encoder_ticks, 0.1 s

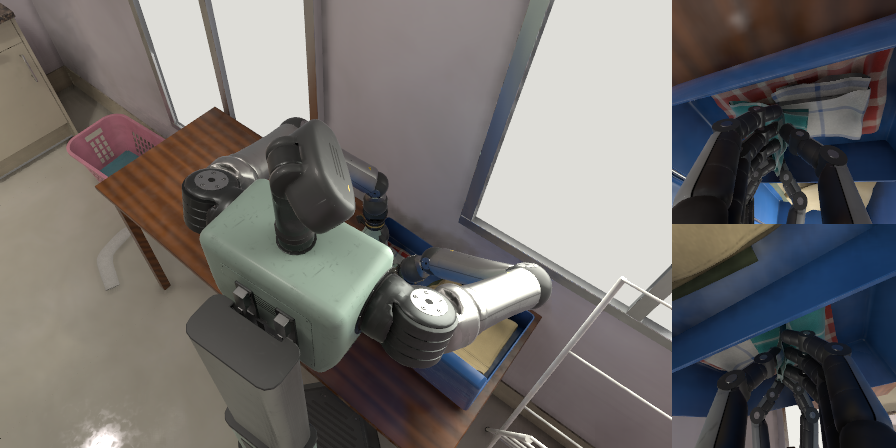R joints 65 26 -117 93 -25 -19 -6, 437 -3 74, 13 41 -90, -87 48 9, 0, tips 0 -10 146, 23 6 145, 0 7 149, -23 4 144. L joints 75 12 -126 69 -45 13 -56, 488 69 76, -18 -17 -97, 88 -48 -8, 0, tips 0 4 144, 23 -11 147, 0 -10 150, -23 -10 147. Torso joints 937. Base. Camera -304 -334 1452, 49 34 -80, 57 -82 0
2783,2339,713,3105,1760,1831,1981,0,0,-10,146,23,6,145,0,7,149,-23,4,144,2906,2187,615,2837,1534,2194,1409,0,0,4,144,23,-11,147,0,-10,150,-23,-10,147,937,0,0,2048

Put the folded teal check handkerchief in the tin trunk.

2784,2335,710,3091,1760,1843,1970,0,0,7,138,23,7,146,0,-19,135,-23,5,145,2901,2191,619,2832,1540,2191,1413,0,0,-7,139,23,-11,146,0,6,144,-23,-9,147,937,0,0,2048
